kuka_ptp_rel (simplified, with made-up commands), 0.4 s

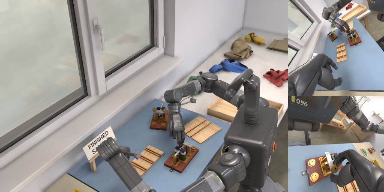R joints 97 27 -80 103 120 -75 -50, 363 8 99, 0 -1 -100, -58 82 -1, 32, tips 15 24 124, 23 71 125, 7 69 125, -10 40 66, -21 39 60. L joints 79 65 -36 85 111 -105 -48, 449 379 192, 0 -1 -100, -26 97 -1, 17, tips 15 -24 124, 15 -69 126, 7 -43 74, -10 -40 66, -21 -40 59. Torso joints 217. Base. Camera -118 1156 1167, 43 -72 -54, -87 -49 -4

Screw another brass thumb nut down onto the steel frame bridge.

R: PTP_REL {A1 -1.02, A2 -2.17, A3 1.13, A4 -3.00, A5 1.69, A6 -5.12, A7 -7.10}
R: GRIP(23.6)
R: SET_thumb({thumb_x 0.8, thumb_y 5.8, thumb_z -0.1})
R: SET_index({index_x -0.2, index_y 1.5, index_z 0.2})
R: SET_middle({middle_x 0.0, middle_y -5.6, middle_z 0.0})
L: PTP_REL {A1 0.08, A2 -0.05, A3 -0.02, A4 0.23, A5 -0.02, A6 0.02, A7 0.26}
L: GRIP(16.9)
